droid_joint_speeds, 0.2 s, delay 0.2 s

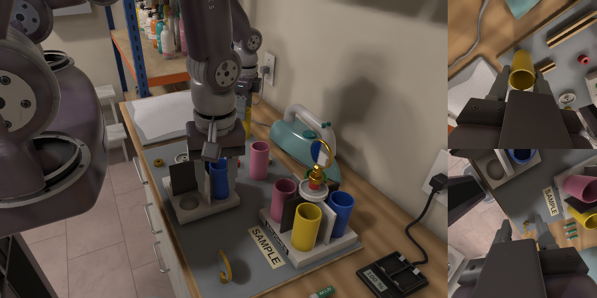R joints -10 16 36 121 2 8 -66, 317 -142 1059, -1 0 -100, 96 -28 -1, 46. L joints 1 72 -5 77 -1 37 -46, 558 201 983, -1 0 -100, -70 -71 0, 47. Torso joints 899. Base. Camera 152 -543 1439, 34 74 -58, 91 -42 -1

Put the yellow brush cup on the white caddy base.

[0.74, -0.11, 0.49, -0.23, -0.29, -0.16, -0.94, 0.51, 0.00, 0.04, -0.16, 0.11, 0.00, 0.02, 0.00, 0.61, -0.017, 0.000, 0.000, 0.00]
